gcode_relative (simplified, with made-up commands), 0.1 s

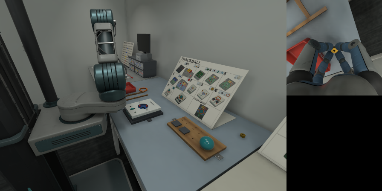R 286 341 855, 0 1 -100, -31 95 1, 14, tips 0 -17 157, 17 0 157, 0 17 157, -16 0 157. Base. Camera 122 -572 1224, 37 81 -45, 90 -43 -2

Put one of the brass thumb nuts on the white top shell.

G91 G1 X7.0 Y-21.9 Z3.5 A-0.3 B0.0 C4.7 S0.1
